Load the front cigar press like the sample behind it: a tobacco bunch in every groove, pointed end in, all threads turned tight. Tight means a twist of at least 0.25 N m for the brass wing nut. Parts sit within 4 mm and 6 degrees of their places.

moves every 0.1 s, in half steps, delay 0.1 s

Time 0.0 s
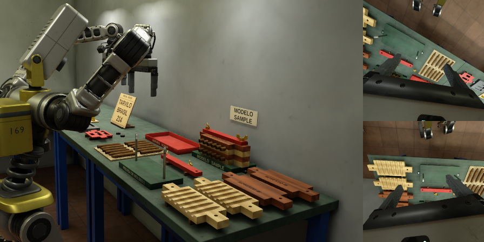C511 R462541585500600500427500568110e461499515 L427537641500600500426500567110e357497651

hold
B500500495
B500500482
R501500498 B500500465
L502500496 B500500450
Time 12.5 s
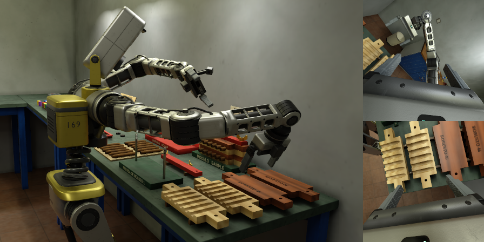C511 R558589527475588541586500552110e502550493 L517539569529535411450426455110e452520670

L491584539553524485500e512516494
L497576538549522484500e512518492
L502568535545522483500e512518490
L507560532541520483500e513516489
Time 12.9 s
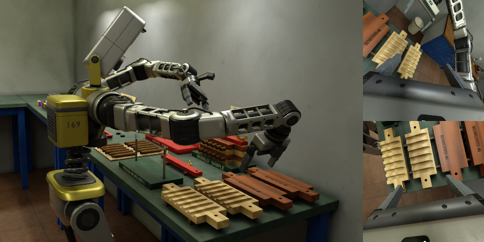C511 R558589527475588541586500552110e502550493 L516557577520564426433453442110e454524669

L510552529536516484500e513518489
L511544525532516485500e511518488
L512538521530514486500e511516486
L512532519525512487500e508512490
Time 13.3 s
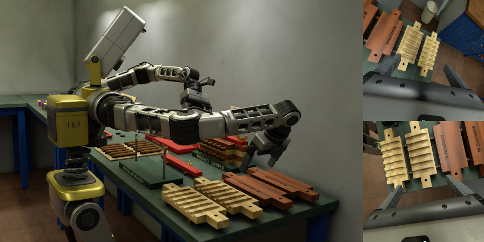C511 R558589527475588541586500552110e502550493 L518568584520579443421478442110e457528667

L511524517521510488500e508512492
L511520515519508490500e508512492
L510516510516506493500e506510491
L506512508512504494500e506510493
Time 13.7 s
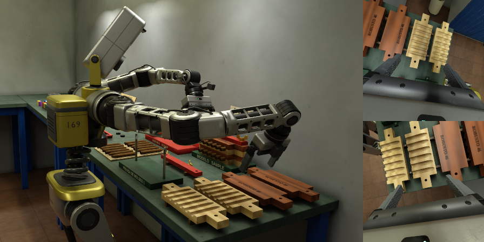C511 R558589527475588541586500552110e502550493 L520573587523586454416494446110e459531665

L505508507509504496500
L503504505505502497500
L502502502502500498500
hold
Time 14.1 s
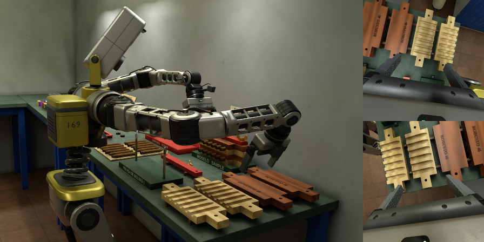C511 R558589527475588541586500552110e502550493 L521575588525588459415500448110e459531664

hold
R500512500 L500514500
R500530500 L500532500
R500560498 L500560500
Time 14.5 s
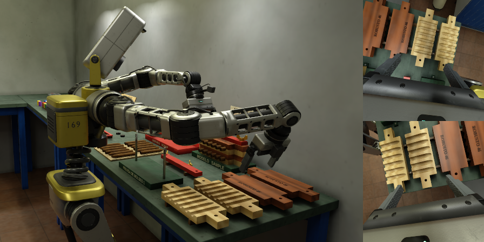C511 R558591527475588541586500552110e501551493 L521577589525588459415500448110e459533664

R500584498 L500584500
R500592500 L500604500
R500588500500500500460 L502612500500500500460
R500566500500500500460 L500606498500502500460
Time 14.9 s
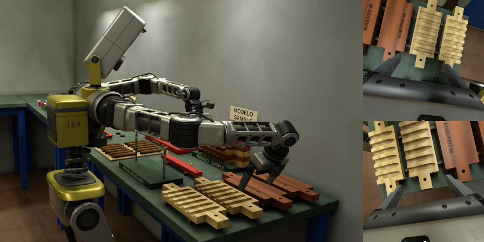C511 R558611527475588541585500552106e502554493 L521600589525588459415500448105e461543665

R500540500500500498463 L500594500500502500463
R500518498 L500568500
R500504500500500500500 L500540500
L498518500
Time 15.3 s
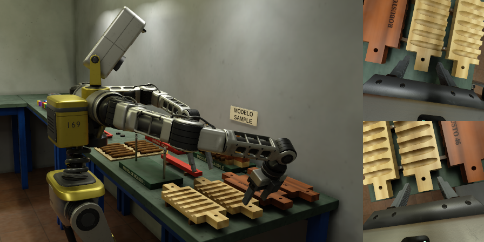C511 R558617527475588541585500552069e502555493 L521615588524588459414500449068e462552664

hold
hold
hold
hold
R498520500 L500518500
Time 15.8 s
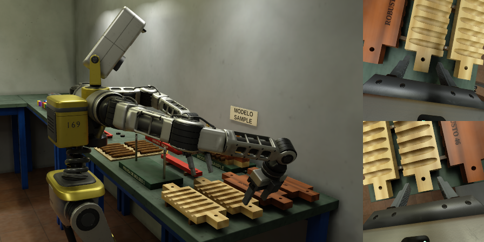C511 R558617527475588541585500552069e502555493 L521617588524588459414500449068e462552664

R498538500 L500538502
R498546502 L500548502
R498542502 L500542502
R498526500 L500526502
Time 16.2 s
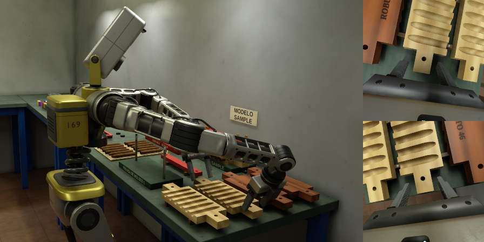C511 R558624528475588541585500552069e503558495 L521625589524588459414500449068e462557663

R500510500500502500462 L500508500500500500462
R500500500 L500500500
hold
hold
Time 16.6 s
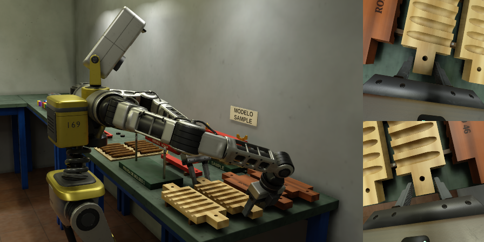C511 R558627528475588541586500551043e503558495 L521627589524588459414500449044e462558663

L500498500
R500486500 L500486500
R500472502 L497472503
R489466514 L489466514
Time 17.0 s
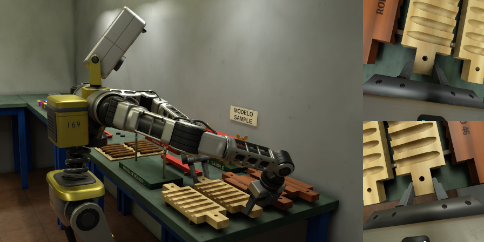C511 R558624528475588541586500551044e502557494 L521624589524588459414500449044e462556664

R477466530 L476466532
R459460554 L459460556
R442454575 L442456577
R433454587 L431456589
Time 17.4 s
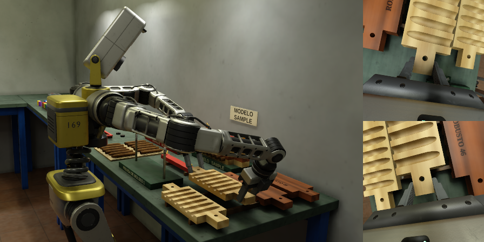C511 R547614542476588541586500551044e497554489 L510614603525588459414500449044e456549678

R430456591 L429458595e427460594
R430458593 L429460595500500500500
R430458593 L427462594
R430458593 L427462596
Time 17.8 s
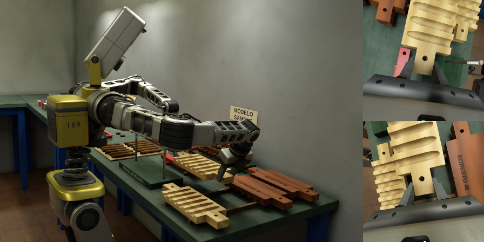C511 R534607560476588541586500551044e495553487 L497606621525587459414500449044e438542698

R430460593 L427462596
R430462593 L427464596
R429462595e539492537 L427464596e381494545
R429460595e545488547 L427464596e378498534
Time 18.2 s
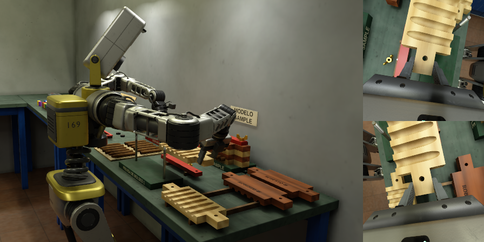C511 R518598581476588541586500551044e502553493 L481598642525587458414500449044e412541711

R432460593e551488557 L429464597e378504522
R436466586 L433468589e385504511
R444468577502498500500 L441470579
R459476556 L456478560
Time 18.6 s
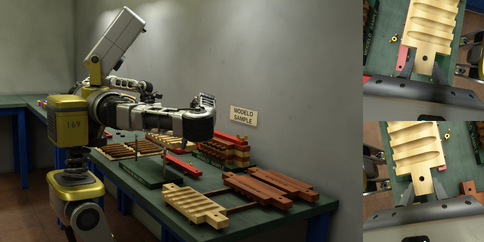C511 R504591601476588541586500551044e512550506 L467591661525587458414500449044e387542714

R473484537 L472486541
R488492518 L487494522
hold
hold
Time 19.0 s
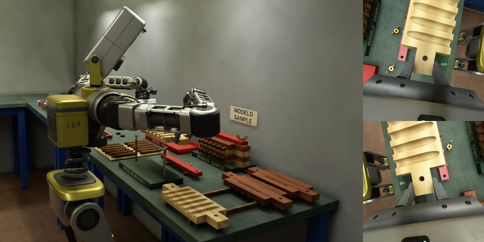C511 R500589606476588541586500551044e515549512 L463589667525587458414500449044e381543714

hold
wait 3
R490498492 L489500495
R473498482 L472502486
R451500471 L451502473
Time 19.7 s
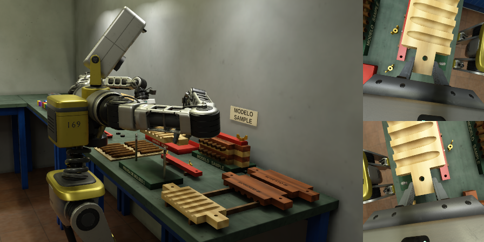C511 R497589604476588541586500551044e514549510 L460589665525587458414500449044e378544714

R439500464 L436504465
R448500468 L445504469
R466500478 L464504479
R484506488 L483508492500500502500
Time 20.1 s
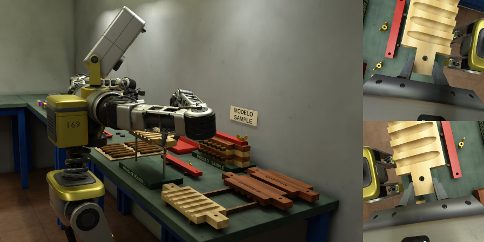C511 R486590598476588541586499552044e511550505 L448590659526587459414501448044e369547712

R497512495 L494514499
R502518498 L500520500
R502522498 L502524502
R502526498 L502526502
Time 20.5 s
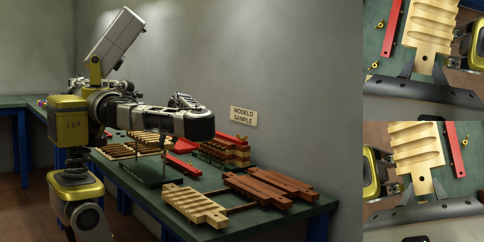C511 R485594597475588541586500552044e511551504 L448594658526587458414500448044e368548712

R502526498 L500528502
R502526498e498502498 L500528500
R502522498 L500524502
R502512498 L502514502
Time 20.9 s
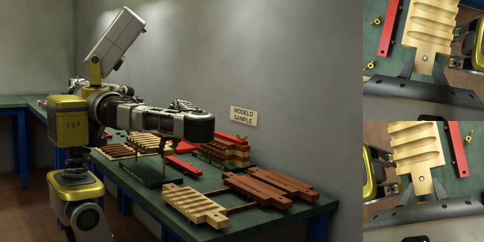C511 R485599597475588541586500552044e511552504 L448599658526587458414500448044e368549712

hold
hold
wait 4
R502516498 L500518500
R502538498 L500540500
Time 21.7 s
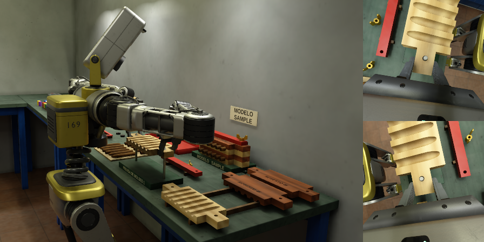C511 R485600597476588541586500552044e511553504 L448600658526587458414500448044e368550712

R504560499 L502562500
R504576499 L502578502
R502578498 L500580502e519510506
R502568498 L500570500
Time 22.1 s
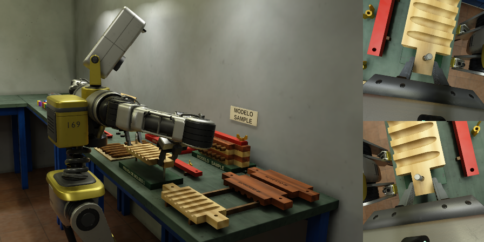C511 R485615597475588541586500552044e511559504 L448615658525587458415500448044e371552712

R502550498 L500550500
R500532498 L500534500
R502516498 L500516500
hold
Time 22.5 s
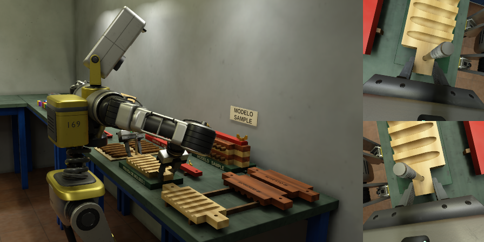C511 R485624597475588541586500552044e511562505 L448624658526587458414500448044e373554713

hold
hold
E508509
E531532
E559561
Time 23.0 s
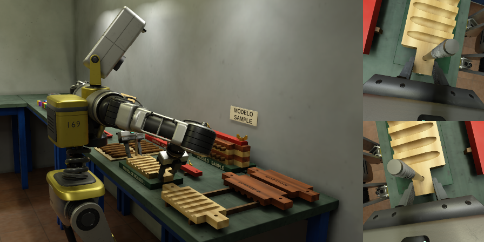C511 R485625597475588541585500552044e511562505 L448625658526587458415500448044e373554713

E578580
E576577
E553553
hold
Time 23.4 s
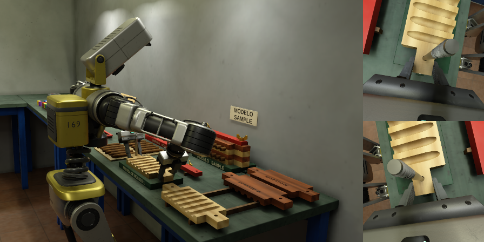C511 R485625597475588541585500552044e511562505 L448625658526587458415500448044e373554713

hold
hold
hold
hold
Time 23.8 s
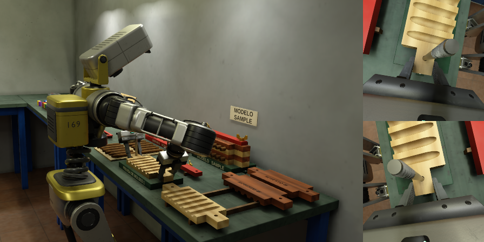C511 R485625597475588541585500552044e511562505 L448625658526587458415500448044e373554713

hold
R501500498500500500520 L502502501502500501520
hold
hold
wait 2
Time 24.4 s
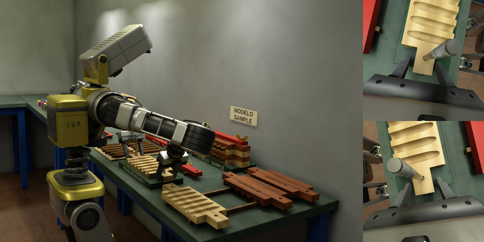C511 R485625597475588541585500552064e511561505 L448625658525588459415500448064e373554713

R500486500 L500486500
R502468501 L500466500
R513440502500504500500 L500434500
R528418502502510501500 L500406500500498500500
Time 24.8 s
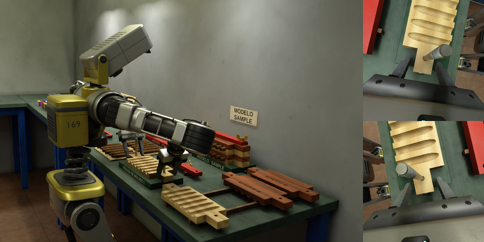C511 R486620597475588541586500552064e510559504 L448619658525588459415500448064e371552712

R559418507503520502500 L500388503500494500500
R592432511507532505506 L500378507500490503466
R617452513509540504500e490482483 L500378514502482504500
R627468513510542502500e496486492 L500384522504472505500
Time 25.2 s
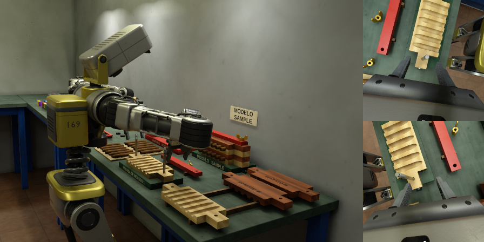C511 R501603599482585549594500534070e508554500 L448594660527588461418500443040e367548711

R630482513509544501500 L497408532505456506500
R630490513510546500500 L496440544507442507500e487484494
R632496514510546500500 L493488559506426512500e481494492
R633502512510544500500 L491532569506414516500
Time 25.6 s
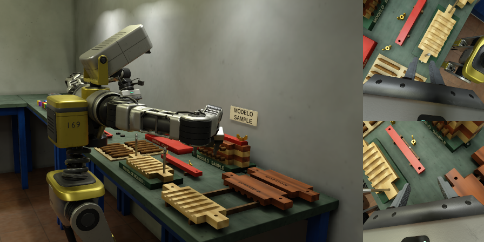C511 R530599601500581558600500501070e509553501 L447577668534591478445500417030e364545710

R633508512511544498500 L490566574505408518500
R633510512511546495500 L488588570503408519500
R631514511511546495500 L487604564500414517500
R632520509509544494500 L486612559497422515500
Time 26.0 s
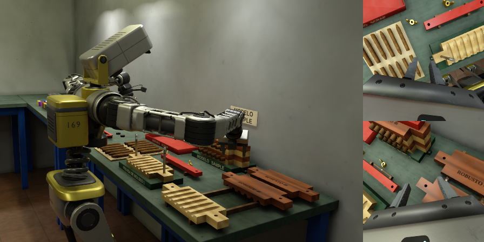C511 R560600604521576561594500467070e513555508 L445593683527596502510500401030e363548710

R632524509509544494500e527510555 L488612545496438512500
R630528510509544494500e527510563 L491606530497456508500
R629534507507544493500 L496580517499476504500
R625538506506544492500 L498550506499490502500
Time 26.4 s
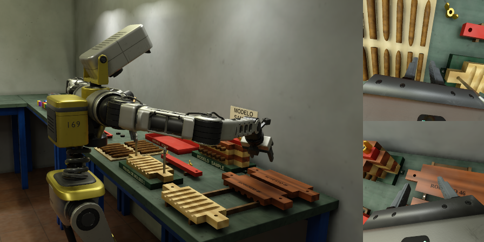C511 R593607605546571554576501435070e519558522 L442618693517598510551500414030e366551711

R617542506506542492500 L500522500
R606540505506538492500
R578534503505528493500
R548524504501516496500 L500500500
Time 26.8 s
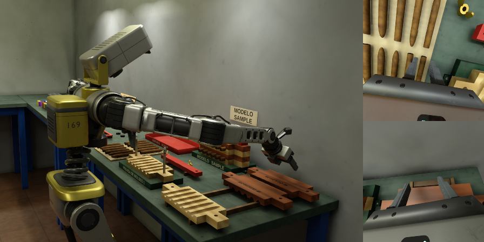C511 R614614605561566543557501418070e522564542 L442621693516598509552500415030e367552711

R522512503500508497500
R506506502
hold
hold
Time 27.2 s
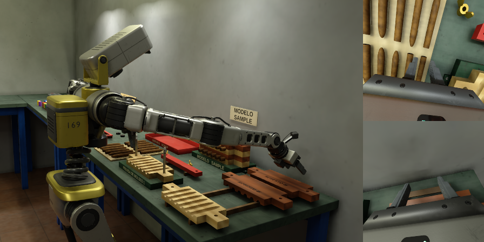C511 R618616605565565540552500415070e522566547 L442621693517598509552500415030e367552711

hold
hold
L500516500
L501534498
L501542498e517502507
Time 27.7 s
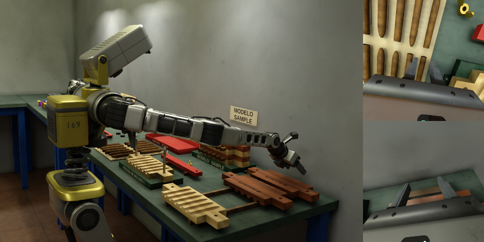C511 R618616606565565540552500415070e522566547 L442624693516598509552500415030e368553712

L502538501e515500506
L502522501
L500506500500500500485
hold
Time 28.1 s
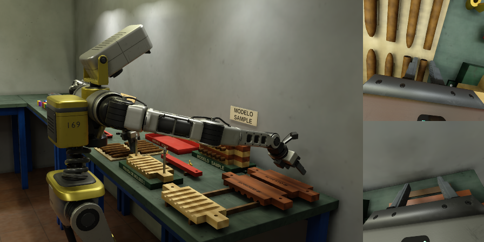C511 R618616606565565540552500415070e522566547 L443630693516598509552499415027e370553712

hold
L500500500
L500498500
L500484500
L501468498
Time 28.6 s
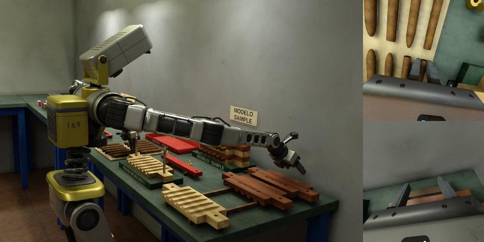C511 R618616606565565540552500415070e522566547 L443629693516598510552500415017e369552712

L509462494500508500500
L522462486500522500500
L548462473500546500500
L569462460500568500500
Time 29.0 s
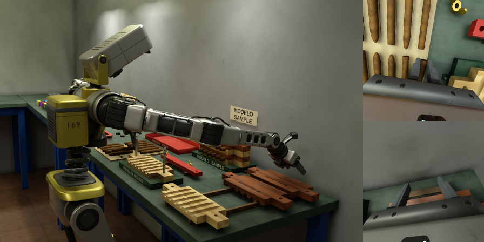C511 R618616606565565540552500415070e522566547 L448620689518598506535500406017e373550713

L581462447500586500500e590472514
L583466436500596500500e598468510
L570472424500598500500e599476501
L549478412500598500500e588484496
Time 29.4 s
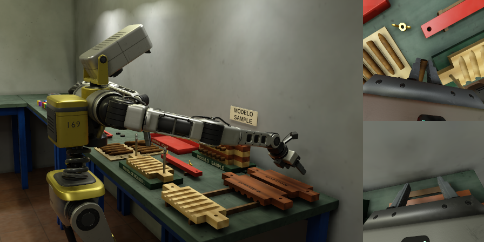C511 R618616606565565540552500415070e522565547 L465613675517598494466500406017e395544715

L530484401498600499500e583486489
L517488395498600499500
L508492391500600500500
L497494386500600500500
